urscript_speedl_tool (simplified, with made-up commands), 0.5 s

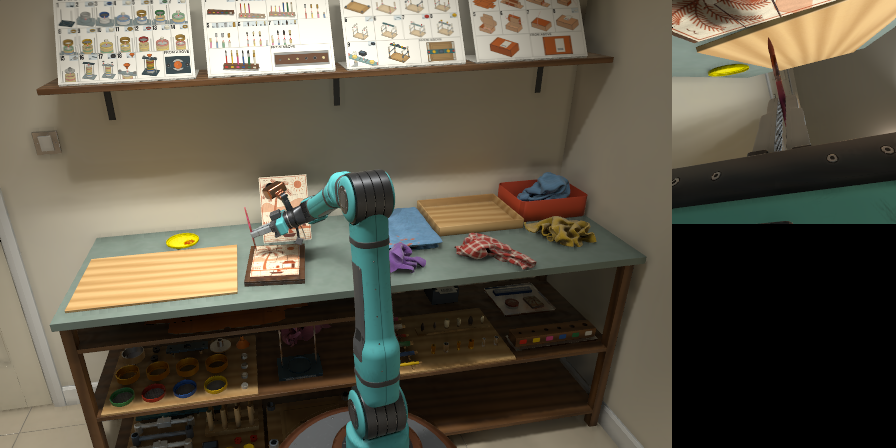R -301 791 1663, -93 37 -1, 1 0 -100, 6. Base. Camera 905, -1 42 91, 100 3 0

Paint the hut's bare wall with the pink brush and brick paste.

speedl(in_tool([0.082, 0.105, -0.154, -0.06, -0.11, -0.03]), a=5)
rq_move(255)
set_base([0.000, 0.000, 0.000])
